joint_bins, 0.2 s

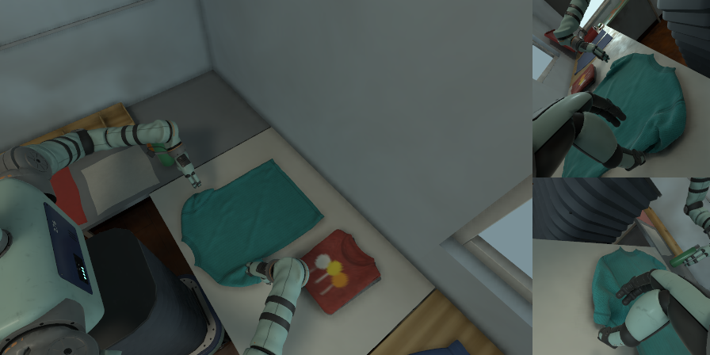R joints 48 47 -53 79 129 -92 -62, 435 -189 63, -1 0 -100, -47 88 0, 46, tips 13 10 104, 18 69 105, 3 68 106. L joints 21 53 -21 107 109 -86 -25, 401 235 112, 0 0 -100, -18 98 0, 48, tips 13 -9 105, 18 -70 105, 4 -69 105. Torso joints 293. Base. Camera 347 -417 980, 28 49 -83, 84 -54 -3

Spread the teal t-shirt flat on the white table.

125 124 128 122 124 130 123 145 128 128 128 128 128 128 128 128 128 128 128 128 128 128 128 128 152 128 128 128 128 128 128 128 128 128 128 128 128 128
